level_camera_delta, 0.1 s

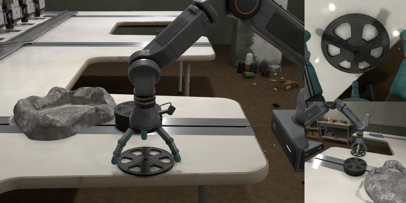R -23 527 1010, 0 100 0, 6 0 -100, 142, tips 0 -99 136, 86 49 136, -86 49 136. Camera 552, 0 34 94, 100 1 0

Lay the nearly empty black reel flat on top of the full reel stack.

R500500500500500500500t500500500i500500500m500500500
